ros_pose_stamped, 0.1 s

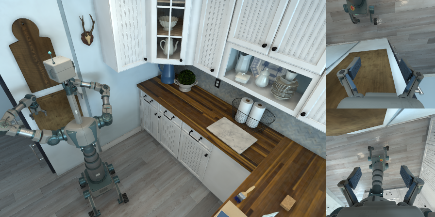R 448 -56 216, 0 0 -100, 0 -100 0, 96. L 339 296 217, 0 0 -100, 0 100 0, 96. Base. Camera -1363 65 1469, 64 -42 -64, -52 -85 3
right_pose: {position: {x: 0.4483, y: -0.0556, z: 0.2157}, orientation: {x: -1.000, y: 0.000, z: 0.001, w: 0.001}}
right_gripper: {position: 0.0960}
left_pose: {position: {x: 0.3388, y: 0.2955, z: 0.2168}, orientation: {x: 0.000, y: 1.000, z: 0.000, w: 0.000}}
left_gripper: {position: 0.0960}
base: {forward: 0.0000, left: 0.0000, turn_left: 0.000}

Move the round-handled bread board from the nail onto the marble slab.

right_pose: {position: {x: 0.4491, y: -0.0548, z: 0.2154}, orientation: {x: -1.000, y: 0.000, z: 0.001, w: 0.000}}
left_pose: {position: {x: 0.3399, y: 0.2961, z: 0.2165}, orientation: {x: -0.001, y: 1.000, z: 0.000, w: 0.000}}
base: {forward: -0.0217, left: -0.0437, turn_left: 0.080}
